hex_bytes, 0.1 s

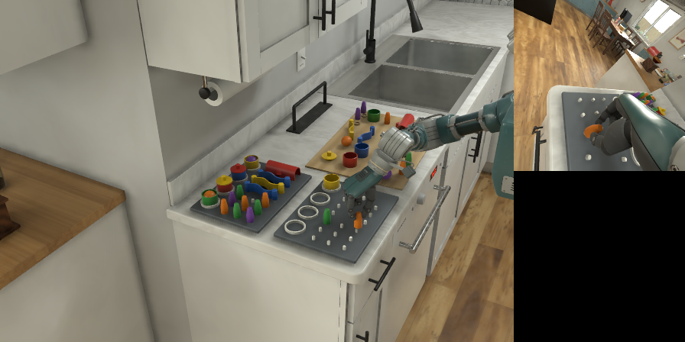R 233 881 1198, -1 100 0, -95 -1 -31, 6, tips 15 32 124, 16 60 125, 7 45 64, -10 42 56, -22 42 51. Base. Camera 955, -3 52 86, 100 5 0

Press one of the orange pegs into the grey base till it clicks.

800800800800800800FFF800800800800800800800800800800800800800800800800800800
